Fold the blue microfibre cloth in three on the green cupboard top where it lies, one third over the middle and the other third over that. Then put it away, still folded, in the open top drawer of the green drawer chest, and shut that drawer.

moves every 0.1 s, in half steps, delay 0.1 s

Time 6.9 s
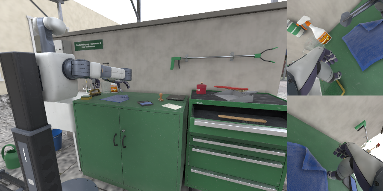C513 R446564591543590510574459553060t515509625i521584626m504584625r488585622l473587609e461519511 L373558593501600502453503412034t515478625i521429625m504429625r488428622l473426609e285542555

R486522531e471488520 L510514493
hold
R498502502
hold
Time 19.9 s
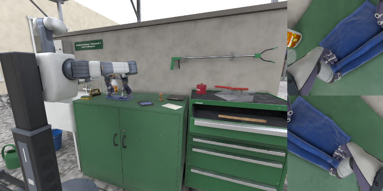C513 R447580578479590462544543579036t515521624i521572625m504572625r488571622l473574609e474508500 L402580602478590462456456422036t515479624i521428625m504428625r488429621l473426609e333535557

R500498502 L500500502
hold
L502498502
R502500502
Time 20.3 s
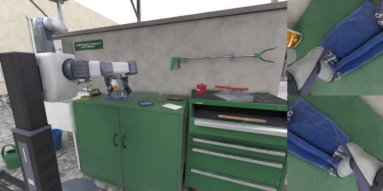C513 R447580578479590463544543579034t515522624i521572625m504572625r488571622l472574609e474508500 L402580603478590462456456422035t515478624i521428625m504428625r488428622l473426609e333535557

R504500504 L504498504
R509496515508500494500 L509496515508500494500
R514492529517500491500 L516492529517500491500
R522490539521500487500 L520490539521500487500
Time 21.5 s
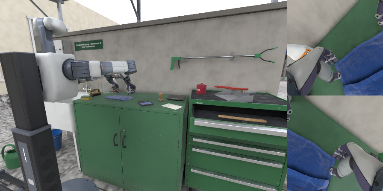C513 R460573602500600500549500587034t515522624i521572625m504571625r488571622l472574609e472505502 L415573626499600500451500413035t515478624i521428625m504428625r488428622l473426609e335531557

L506498508
hold
L500500500
hold
hold
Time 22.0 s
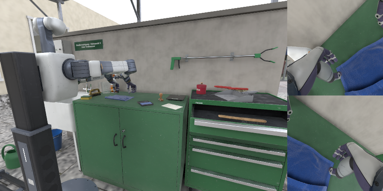C513 R461573603501600503549497587034t515522624i521572625m504571625r488571622l472574609e472506502 L415573627501600503451503413035t515478624i521428625m504428625r488428622l473426609e335532557

hold
L498498500
R500498498
hold
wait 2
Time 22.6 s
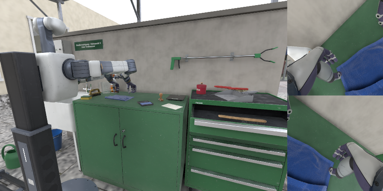C513 R461573603501600503549497587034t515522624i521572625m504571625r488571622l472574609e472505502 L415573627501600503451503413035t515478624i521428625m504428625r488428622l473426609e335532557

R500526502 L498524500
R500548502 L498548500
R498558500 L498558500
R500546502 L500546500
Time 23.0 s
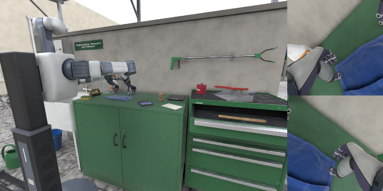C513 R460580603501600503549497587034t515522624i521572625m504571625r488571622l472574609e471509503 L415580627501600503451503413035t515478624i521428625m504428625r488428622l473426609e335535556

R500536500500500498500 L500534498
R500524500 L500524498
R498512500i500501500r500497500l500496500 L500512500
Rt501505499i500499500m500499500r500496500
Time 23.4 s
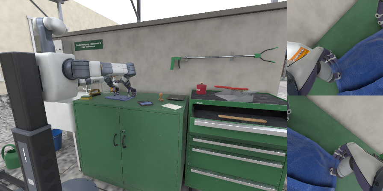C513 R460584603502600503549496587033t514523624i521572625m504571625r488571622l472573609e470512504 L415584627502600503451503413034t515477624i521428625m504428625r488428622l473426609e336537555

Rt501508499i500496500m500498500l500496500
Rt502513497i500493499m500497499 Lt500496500i500504500m500504500r500505500l500504500
Rt503524493i500487497m500493498r500499500
Rt504533486i500482495m500489497r500498500l500498500 Lm500504500r500505500l500504500
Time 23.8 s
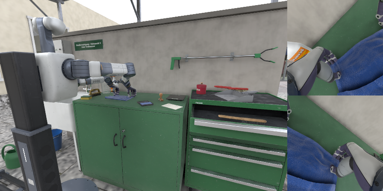C513 R460585603502600503549497587015t516536621i521565624m504568624r488567622l472569609e470512504 L415584627502600503451503413030t514476624i520431625m504431625r488432622l473429609e336537555

Ri499484495m500490498r500497500l500497500 Lt501496500i501504500m500504500r500505500l500505500
Rt502519490i499486495m500492498r500496500l500495500 L500508502t501496500m500504500r500505500l500505500
Rt502519491i499484495m501493499r500495500l500495500 Lt501496500i500504500m500504500r500505500l500505500
Rt503519490m501493498r500496500l500495500 Lt500496500i500504500m500504500r500505500l500506500
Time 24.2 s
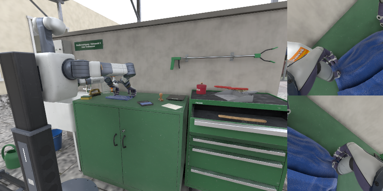C513 R460585603502600503549496587000t516547618i520562624m504560623r488563622l472565609e470512504 L415584627502600503451503413022t515473624i521435625m504436625r488438622l473434610e336537555

Rt503520489i500482494m501493498r500496500 Lt500495500m500504500r500505500l500506500
Rt503521488i500481493m500492497r500496500l500496500 Li500504500m500504500r500505500l500506500
Rt503522488 Lt501495500i500504500m500504500r500505500l500506500
Rm500492498 Lt501495500i500504500m500504500r500505500l500506500
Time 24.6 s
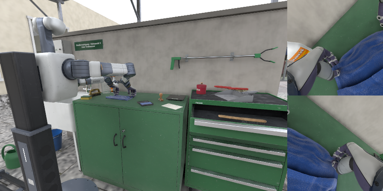C513 R460585603502600503549496587000t517547619i522561624m504559623r488558622l472560609e470512504 L415584627502600503451503413014t514469624i521440625m504440625r488444622l472442610e336537555

Ri498481493m500491498r500499500l500499500 Lt501495500i500504500m500504500r500505500l500506500
Rt502523487i498480492m500491497r500499500l500499500 Lt500495500i500504500m500504500r500505500l500506500
Rt502524487m500491497r500498500l500498500 Lt500494500i500504500m500504500r500505500l500506500
Ri499479492m501491497 Lt500493499i500505500m500504500r500505500
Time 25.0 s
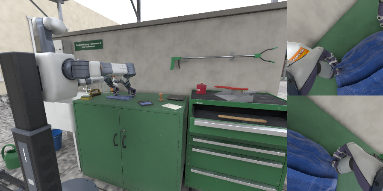C513 R460585603502600503549496587000t517547620i521561625m504558624r488557622l472558609e470512504 L415584627502600503451503413006t515465625i521444625m504445625r487450622l472449610e336537555

Lt500492499i500505500m500504500
Rt503525486m501490496r500498500l500499500 Lt500497499i500506500m500505500
Rt502526485i497478491m500489496l500498500 Li500506499m500505500
Li500507498m500506499
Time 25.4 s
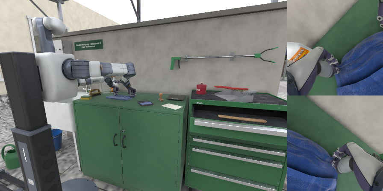C513 R460584603502600503549496587000t517547620i522561625m505558625r488554622l472557609e470512504 L415584627502600503451503413002t515465625i521448626m504448626r487453622l472452610e336537555

Rr500499500 Lt501487497i499506498m500502499
Rt504527484i501477490 Lt503472489i498513494m501506496
Rr500499500 Lt505459480i497520490m501509494
Rm501489495 Lt506456476i498523488m501512493
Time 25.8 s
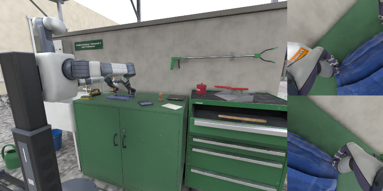C513 R460584603502600503549496587000t515547620i516561625m503557625r488553622l472555609e470512504 L415584627502600503451503413000t515463625i521448626m504448626r487453622l472452610e336537555

hold
hold
R502492498 L498494502
R502476496498500502500 L496478502498498502500i498524488
R502462496 L496464500
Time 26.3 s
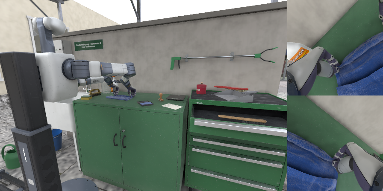C513 R460583603502600502549497587000t515547620i516561625m503557625r488553622l472555609e471510503 L415583627501600502451502413000t515462625i521448626m505448626r487453622l472452610e335536556

R498456492498502502500 L494456494498500502500
R491454481496502502500 L487458481498500502500
R486458471 L482460473498500502500
R482466465498500502500 L478468467498500502500t506457476
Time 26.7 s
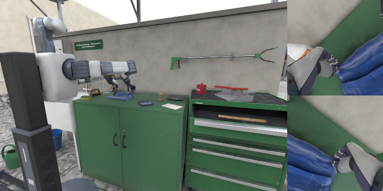C513 R459574599501600501550499587000t515547620i516561625m503557625r488553622l472555609e473505501 L413574624500600501451501413000t515462625i521448626m505448626r487453622l472452610e331535557

R480474463498500502500 L478472465498500502500
R487484475 L485484475498500502500
L493494490i497525488
R500500500
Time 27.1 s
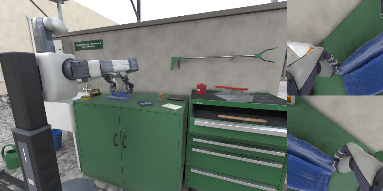C513 R456570594500600500550500587000t515547620i517561625m503557625r488553622l472555609e476503498 L410570618500600500451500413000t515462625i521448626m505448626r487453622l472452610e326536558

hold
R500500500 Lm500513493
hold
R497500490504500496500 L494500492506500496500e478506503
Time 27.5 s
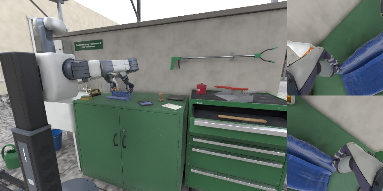C513 R456570594500600500549500587000t515547620i516561625m503557625r488553622l472555609e476503498 L410570619499600500451500413000t515463625i522448626m505448626r487453622l472452610e326536558

R487504475515500491500 L487504477517500491500
R480508463525500485500 L478510463523500485500
R475508454527500486500 L473512454527502484500
R474512458525500487500 L474512456523502485500
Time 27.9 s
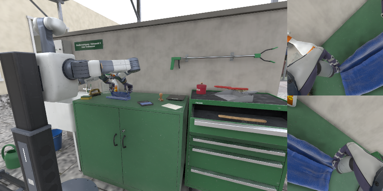C513 R453571589508599514549484586000t515547620i517561625m503558625r488553622l472555609e480503493 L407571613508599514452516414000t515462625i522448626m505448626r487453622l472452610e314544557

R480518465519500491500 L480518463519500489500
R486526473512500493500 L486524473512500493500
R489528479508500494500 L489532479508500494500
R493524486506500496500t504522488i503479492m501492496r499502500l500502500 L491524485506500496500t505462480i497521490m499510494r500497500l499497500
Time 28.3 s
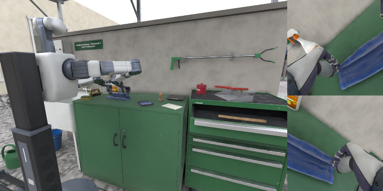C513 R449575583514596524547473584000t515547620i516561625m503558625r488553622l472555609e482507490 L404575607514596524453528416000t515462625i522448626m505448626r487453622l472452610e306551554

R496514492t501502498i503492497m501504499r499512501l499510501 L494514492t502486494i499502498m499495499r499489501l498486502
Rt500476504i504512500m501517500r500518500l499520501 Lt500513499i499481500m499479500r498470502l499474501
Rt499467504i503518500r501520500l500523500 Lt500524500i499476500m501474500r499471500l501473500
Rt499466503i502521500m500518501l501516499 Lt500529500i499477499m501477499r501479499l502484499
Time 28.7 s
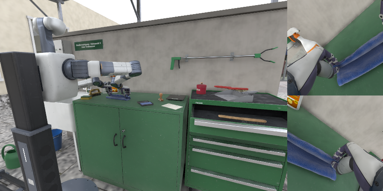C513 R449577582514596525547471583026t516530624i520570625m504571625r488570622l471574610e482509490 L403577606515596526453530417023t515470624i521434626m504431626r486429624l471428611e304552553

Rt499483501i501510500m500509500r500510499l501508499 Lt500517500i500486499m500489499l502492498
Rt499495500l501503499 Lt500505500m500497500r501497499l501495499
Rt500501500i500499500 Li500499500
Rt500502500 Lt500499500
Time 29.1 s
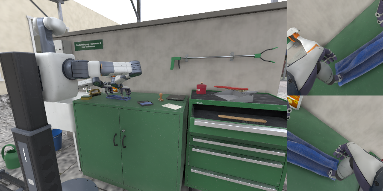C513 R449577582514596525547471583052t515513624i521580625m504580625r488579621l472582609e482509490 L403577607515596526453529417051t515486625i521420625m504420625r487420622l473419610e304552553

hold
hold
L500500498
R498498498
